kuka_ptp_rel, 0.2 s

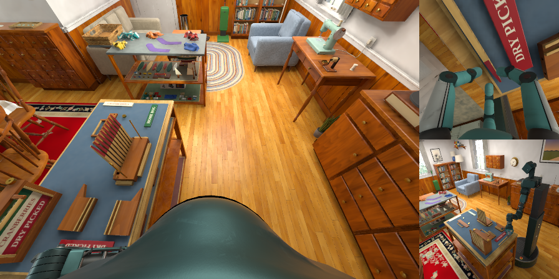R joints -93 16 111 17 -90 159, 24 420 913, 0 0 -100, 50 -87 0, 32, tips 0 -24 152, 21 12 152, -21 12 152. Torso joints 698. Base. Camera 103 1 1583, 59 1 -81, 1 -100 0

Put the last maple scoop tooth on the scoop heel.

PTP_REL {A1 0.18, A2 -1.24, A3 -1.92, A4 0.14, A5 2.97, A6 -1.07}
GRIP(32.6)
